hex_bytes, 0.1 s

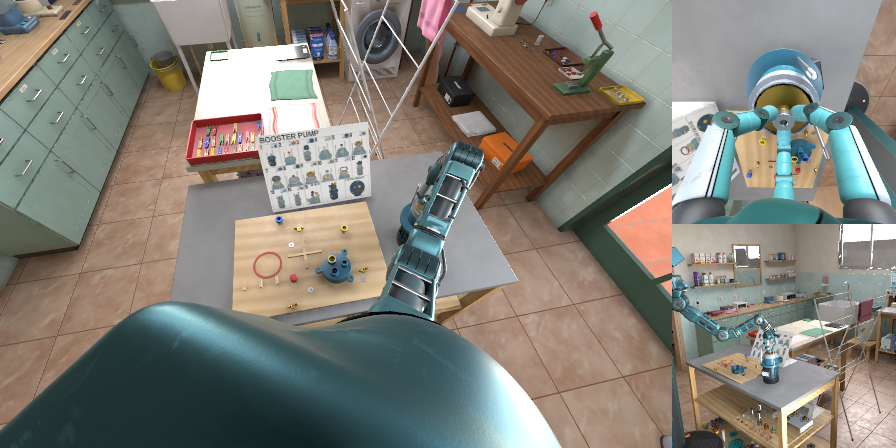R 293 617 481, 0 100 0, -31 0 -95, 19, tips 0 -17 152, 16 9 152, -16 9 152. Base. Head 34 57. Camera 866, 0 84 54, 100 0 0

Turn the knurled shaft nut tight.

80080080080C7FA612F4F8007CC80D84181A81A7C082781A800800800800800
